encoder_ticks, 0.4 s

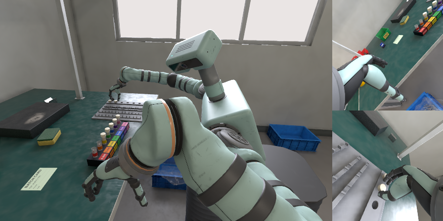R joints 91 69 -49 71 89 -79 51, 756 -361 37, 0 0 -100, 100 -8 0, 27, tips 13 20 105, 20 59 105, 6 59 105. L joints -44 74 108 128 140 -103 53, 355 434 194, 0 0 -100, -100 0 0, 81, tips 13 10 103, 18 -89 104, 3 -90 105. Torso joints 47. Base. Camera 224 648 494, 17 -88 -44, -98 -19 1
3080,2837,1490,2858,3061,1154,2624,27,13,20,105,20,59,105,6,59,105,1545,2888,3277,3506,3636,873,2652,81,13,10,103,18,-89,104,3,-90,105,47,0,0,2048

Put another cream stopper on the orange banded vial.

3068,2837,1489,2863,3051,1166,2625,26,13,22,105,20,57,105,6,58,105,1545,2888,3277,3506,3636,873,2652,81,13,10,103,18,-89,104,3,-90,105,47,0,0,2048
